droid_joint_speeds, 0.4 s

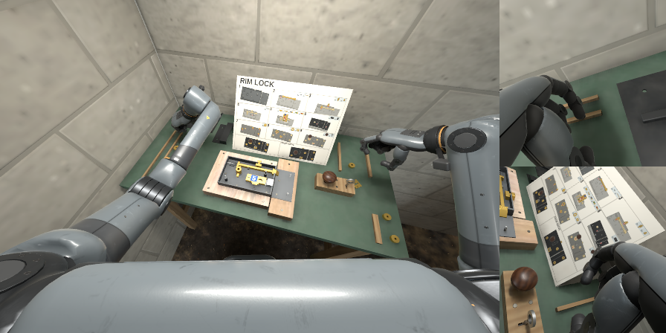R joints -14 43 29 132 70 -88 -16, 417 -393 1032, 2 1 -100, 86 50 2, 23, tips 17 19 108, 26 73 108, 6 44 75, -13 40 67. L joints 39 13 -20 64 -11 -98 112, 680 271 916, 23 -4 -97, -1 -100 4, 21, tips 17 -20 107, 26 -72 109, 6 -44 75, -13 -40 67. Torso joints 711. Base. Camera 114 -1 1453, 55 -1 -83, -1 -100 0

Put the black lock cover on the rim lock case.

[-0.06, -0.03, 0.07, 0.07, 0.02, -0.01, -0.01, 0.77, 0.000, 0.000, 0.000, 0.000, 0.000, 0.000, 0.000, 0.000, 0.000, 0.000, 0.000, 0.000, -0.07, 0.01, 0.01, 0.15, -0.03, -0.06, -0.01, 0.78, 0.000, 0.000, 0.000, 0.000, 0.000, 0.000, 0.000, 0.000, 0.000, 0.000, 0.000, 0.000, 0.000, 0.210, 0.000, 0.001]
